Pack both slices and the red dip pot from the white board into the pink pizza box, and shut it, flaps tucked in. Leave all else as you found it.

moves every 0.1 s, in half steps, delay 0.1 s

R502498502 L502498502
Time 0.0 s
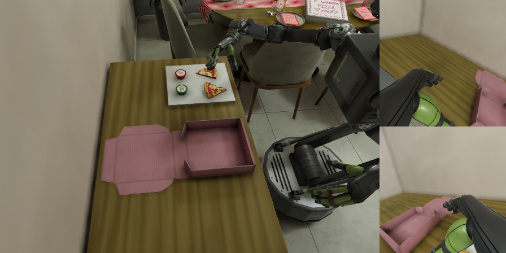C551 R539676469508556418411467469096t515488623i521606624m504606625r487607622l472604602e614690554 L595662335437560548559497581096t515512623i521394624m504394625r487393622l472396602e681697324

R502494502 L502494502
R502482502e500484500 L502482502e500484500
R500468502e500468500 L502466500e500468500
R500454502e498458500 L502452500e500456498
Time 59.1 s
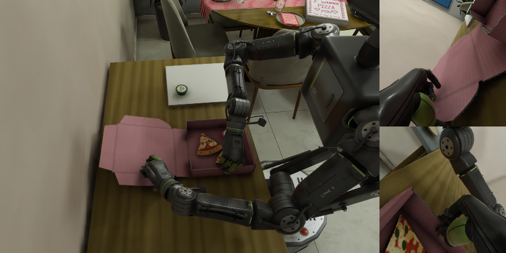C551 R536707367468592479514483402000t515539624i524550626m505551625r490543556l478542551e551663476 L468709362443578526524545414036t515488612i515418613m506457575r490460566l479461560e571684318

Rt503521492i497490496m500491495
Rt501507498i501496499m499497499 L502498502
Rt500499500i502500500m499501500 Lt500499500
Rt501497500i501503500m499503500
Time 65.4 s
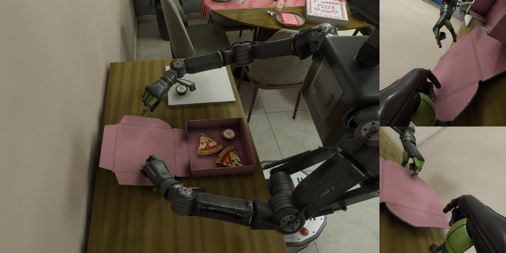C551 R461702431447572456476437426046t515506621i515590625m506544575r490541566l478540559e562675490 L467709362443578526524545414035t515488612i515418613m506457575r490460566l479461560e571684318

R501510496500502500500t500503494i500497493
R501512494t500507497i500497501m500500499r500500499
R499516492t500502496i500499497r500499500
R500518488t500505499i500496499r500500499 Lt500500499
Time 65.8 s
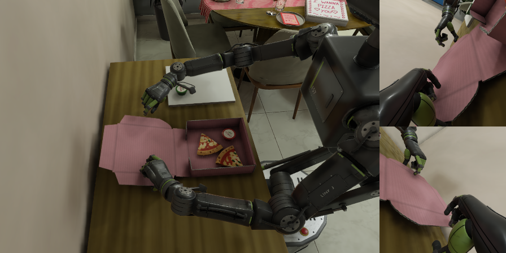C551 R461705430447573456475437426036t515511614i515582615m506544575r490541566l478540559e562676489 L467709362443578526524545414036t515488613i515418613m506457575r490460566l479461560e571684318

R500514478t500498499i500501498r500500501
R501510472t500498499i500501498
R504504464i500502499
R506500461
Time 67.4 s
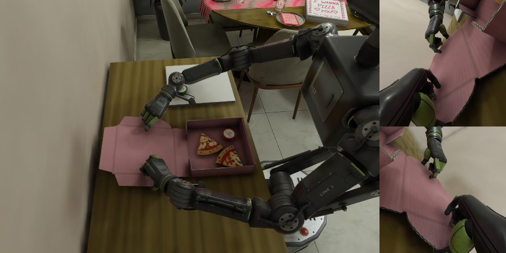C551 R462711416447579470484456412036t515512612i515582613m506544574r490540566l478540559e557672482 L467712363444582511524529407036t516489612i515418612m506457575r490460566l479461560e569682318

R507500493534488505500 L503508509472500499500
R508502491536490506500 L505508507470502497500
R506502489536492504500t500501500 L503506507468502497500t498498500
R506502489536494504500 L503506507470504499500t497498499
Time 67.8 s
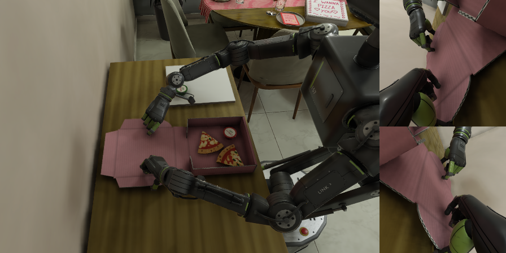C551 R463713416446583484491476403036t516511612i515582613m506544574r490540566l478540559e554666482 L467713363445583498523513404036t517489612i515419612m506457575r490460566l479461560e568680318

R506504491538496504500e479456480 L503508507470504499500t496498499
R504504490538496504500e480456474 L503506507468502497500i501499501
R504504490538496504500e481458469 L503504507470502497500t495498500
R505506493536496504500t497502499 L503504505472502498500t495498499i501498502
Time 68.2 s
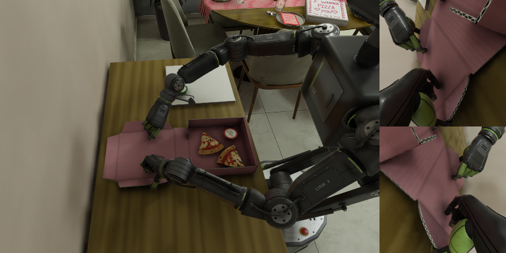C551 R463715415443582507495505400036t518511612i515581612m506544574r490540566l478540559e550656478 L467716363445581480521491403034t517488612i515420612m506457575r490460566l479461560e564676320

R505504495530498503500t495502499 L503504505476502498500t494498499
R505502497524498502500i501502500 L504504503482502497500i501497502
R504502499516498501500t493500499i501502501 L502504500488502498500t493500499i501496502
Rt492500499
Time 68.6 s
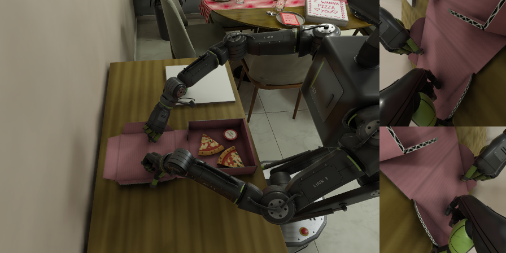C551 R463716415441579518496520402034t519513612i515581612m506544574r490540566l478540559e548653474 L467716364445579472520480404033t518487612i515420612m506457575r490460566l479461560e563675322

Ri501503502 Lt492500498i501495502
Rt491499499 Lt492501498
Rt491499499 L504502501t491501498
Rt490499498 L505496509492502499500i501494502
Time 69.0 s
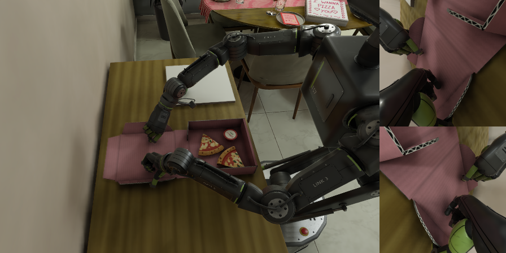C551 R463716415441579519496520402034t518513612i515580612m506544574r490540566l478540559e548653474 L467716364445578472520480404033t517487612i515420612m506457575r490460566l479461560e563675322

R502504502t490499498i501504502 L507486517491502503500t491501498
Rt490499498 L504478527500498502500i501494502
Rt490499498i501506502 L499474532512494500500t492501498i501494502
R506506499505498497500i501507502 L496474536521490497500t493500498i501494502
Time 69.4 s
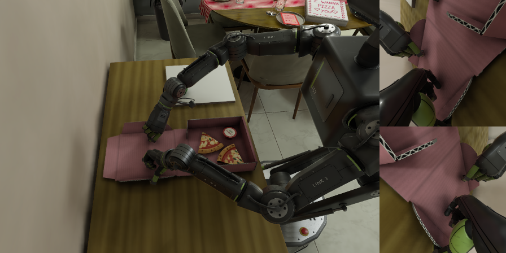C551 R462715415441578519496520402034t516512612i515578612m506544574r490540566l478540559e548653474 L467714366444578471522481404037t514490612i515418613m506457575r490460566l479461560e563675322

Ri501508502 L494478536527486496500
Ri501509502 L493480533529484497500t497496499i499502499
Ri501510502 L493484533531482497500t499495498i499504498
R509506495i501511502 L493490531533480495500t499494498i499504498e498506514
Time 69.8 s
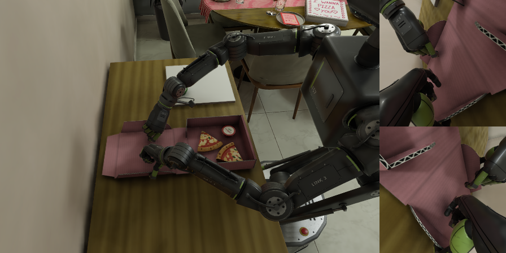C551 R462716416441579519496520402036t513510612i515578612m506544574r490540566l478540559e548653474 L466711373450585483534501406040t510492612i515416614m506457575r490460566l479461560e563677325

Rt494502498i501512502 L493494529533478495500t500494498
L494500525531480497500t501495499
Rt496503499i501512503 L494504525529480497500t502495499
L494510525523482496500
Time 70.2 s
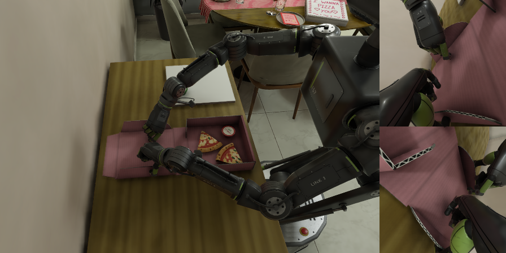C551 R462716416441579519496521402037t512510611i515581612m506544574r490540566l478540559e548653474 L464712376455589495549520415038t509491612i515418613m506457575r490460566l479461560e564680327

Rt497504499i501511502 L496520524519488497500t504496499
Rt498503499i502511502 L499518516t506496499
L500512510
Rt499503499 L501506506502498500500t507499500
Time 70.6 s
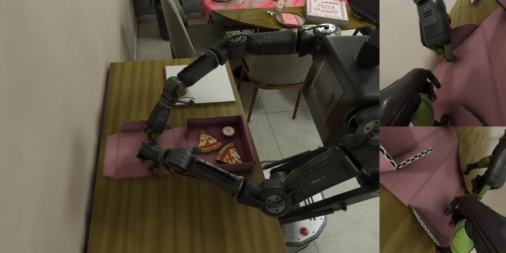C551 R463716416442579519496520402036t512511612i515582613m506544574r490540566l478540559e548653474 L464714379456590499553525419035t510487610i515418613m506457575r490460566l479461560e564681330

Lt508500501
Rt500503499 L504504503t508501501
L504504503502500498500t508501501
hold
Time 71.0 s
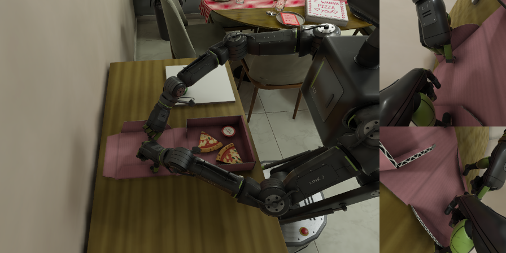C551 R463716416441579519496520402036t513512612i515583613m506544574r490540566l478540559e548653474 L463714379456590499554525419035t515487611i515418613m506457575r490460566l479461560e564681330

Rt500502499 Lt506501501
Ri501509502 L504504501
Lt504501501
Rt500502498
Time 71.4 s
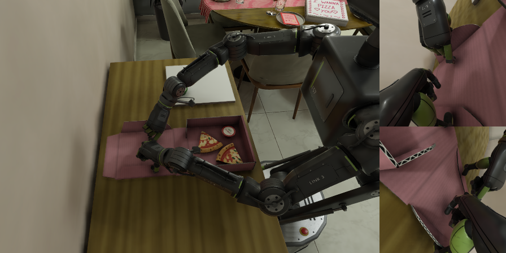C551 R463715416442579519497520402036t514512612i515583613m506544574r490540566l478540559e548653474 L463714379456590499554525419035t517488611i515418613m506457575r490460566l479461560e564681330

hold
Lt503501501
Rt500502499i500508502
Lt502501501
hold
L504504499500500500500
L504496499494504501500t501500501
Ri500507502 L504488499488508502500
Rt500501499 L505480495481514503500
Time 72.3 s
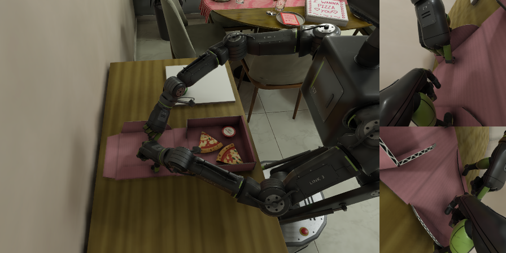C551 R463716416442579518497521402036t515512612i515583613m506544574r490540566l478540559e548653474 L464714379456590497552522417036t516488612i515418613m506457575r490460566l479461560e563680329

L508480487475518502500
Rt501501499 L510486477473522504500
Ri501506502 L511494471473524504500t500501500
L511504471475524504500t499500500
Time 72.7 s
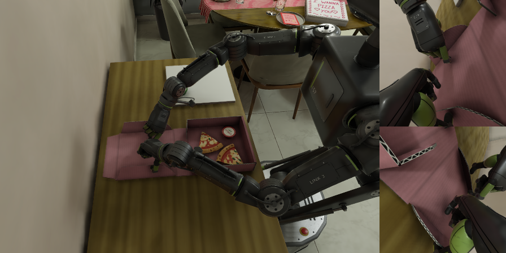C551 R463716415442579518497520402036t515512612i515583613m506544574r490540566l478540559e548653474 L465710377453588488541510409036t517488612i515418613m506457575r490460566l479461560e562677327

Ri500505502 L511510480479524505500
L510518485483522503500
R502504498504502501500 L507520493488516502500
R502496498506502503500i501504502 L503524496493508503500
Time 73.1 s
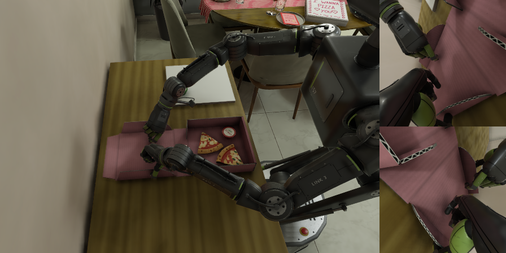C551 R463716415442579518497520402037t515512612i515583613m506544574r490540566l478540559e548653473 L467713372447583483523494403036t515488612i515418613m506457575r490460566l479461560e562676324

R502486498507502505500 L502524502
R500476490498504502500t499501499 L504516503
R500472478486510498500t498501499i501502501
R499478471479514495500i500501500 L504508503500500498500t501499500
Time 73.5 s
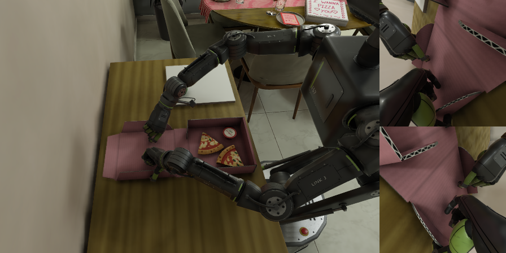C551 R463713414441579518495519402039t517511612i516586615m506544574r490540566l478540559e548651474 L467716371445582482521493402036t515489612i515419612m506457575r490460566l479461560e563677324

R499480467473516494500t497502499i499496499 L504510503
R500484465471518491500i499496498
R499486467469520491500t497504498 Li500497501
R499492469469520491500i500498499
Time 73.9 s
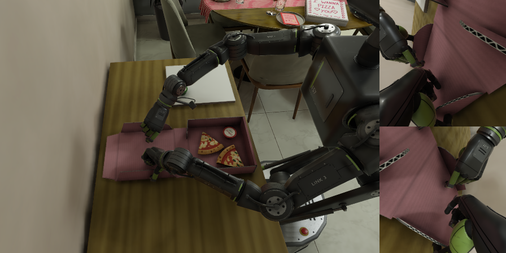C551 R462710409448585510483501401039t515509612i515583613m506544574r490540566l478540559e548654474 L467716371446582483521493402035t515489612i515421612m506457575r490460566l479461560e563677324

R497496471469520491500t499505498 Li500496502
R497502471471520491500 Lt501498500
R498508473473520492500t501505498 Li500495502
R500514476477518492500
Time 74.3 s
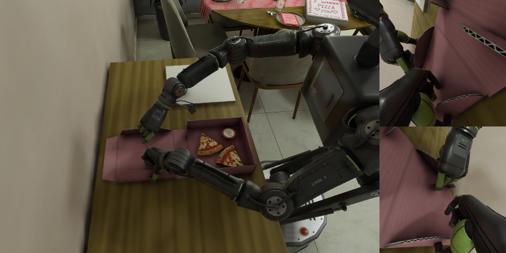C551 R461712405454589499468483407037t512510612i515582613m506544574r490540566l478540559e549658472 L467717371446582482521493402037t514490612i515419613m506457575r490460566l479461560e563677324

R504520478483514493500t504505498 Lt502496499
R503520482488508496500t506504499 Li501496500
Rt507502500
Rt508502501 Lt503496499
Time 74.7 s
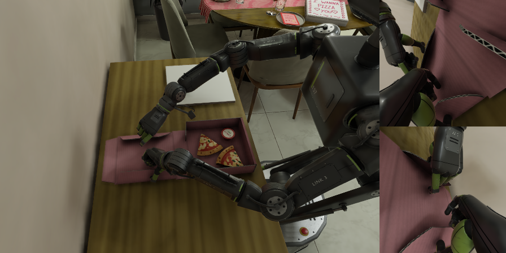C551 R461714403457590494460475412034t511514610i515582613m506544574r490540566l478540559e549660471 L467717371446582482521493402037t514489612i515418613m506457575r490460566l479461560e563677324

Rt508501501
Rt508501502 Lt503496499
Rt508501502
Rt508501502
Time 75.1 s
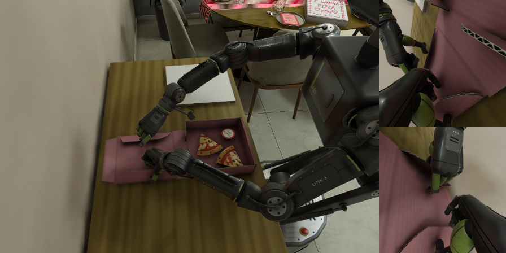C551 R461714402457590494460475412035t513513611i515582613m506544574r490540566l478540559e549660470 L467717371446582482521493402037t514489612i515417613m506457575r490460566l479461560e563676324

Rt509501501
Rt508501501 Li501498501
Rt508500501 L503486507
L504458503t503495499
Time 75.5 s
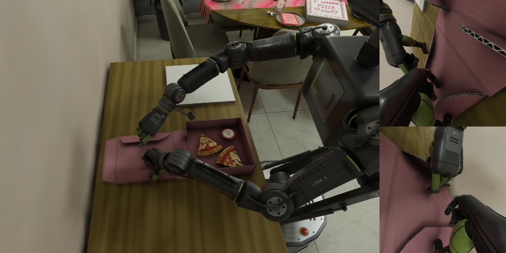C551 R460714402457590494460475412035t515513611i515582613m506544574r490540566l478540559e549660470 L467717371446582482521493402037t514489612i515417613m506457575r490460566l479461560e563676324

Rt507500501 L508432491507498497500i500501500
Rt506500501 L517424470513494494500i499502499
Rt504500501 L526450450520490489500t499500500
Rt503498501 L531482436527486484500t498503501
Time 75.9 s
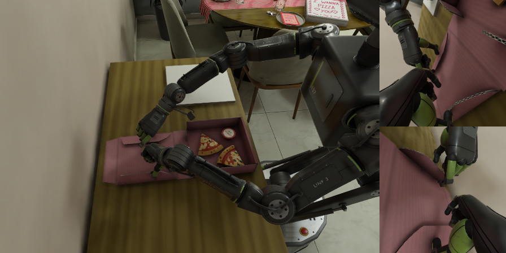C551 R461714402457590494460475412034t518514611i515582613m506544574r490540566l478540559e549660470 L469704367449585487523498403032t517484611i515417613m506457575r490460566l479461560e564673317

Rt502498501 L534504428530486480500t498504501i500501500
Rt501498501 L536508429531486481500
Rt501498501 L536506431531486481500
Rt500498501 L536506431531486483500
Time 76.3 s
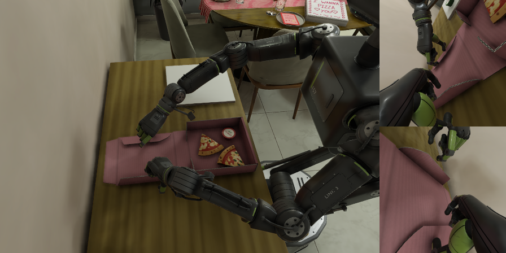C551 R461714402457590494460475412035t518513612i515582613m506544574r490540566l478540559e549660470 L477705352462592502534516407035t515488612i515418613m506457575r490460566l479461560e572676308

L536508431529486482500
L536508431530486480500
Rt500498500 L530504442527488484500
L523504455520492489500
